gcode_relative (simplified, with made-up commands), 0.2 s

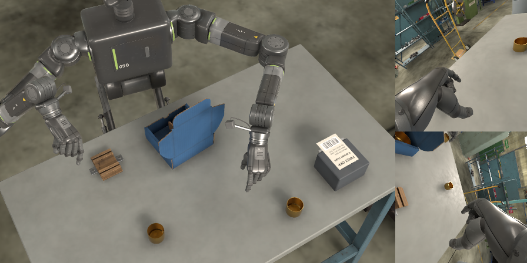R 421 -301 234, 32 -31 -90, 75 66 3, 49, tips 15 3 125, 15 90 125, 6 44 74, -10 40 66, -21 40 59. L 605 230 109, -2 -23 -97, -98 20 -3, 49, tips 15 -3 125, 15 -90 126, 7 -44 74, -10 -40 66, -21 -39 59. Base. Camera 1422 -184 1634, -56 17 -81, 31 95 -1

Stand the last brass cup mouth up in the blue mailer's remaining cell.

T1 G91 G1 X32.4 Y26.2 Z-19.3 A5.3 B3.2 C-4.0 S49.2
T2 G91 G1 X25.3 Y29.8 Z-5.7 A-0.9 B0.6 C6.0 S49.1
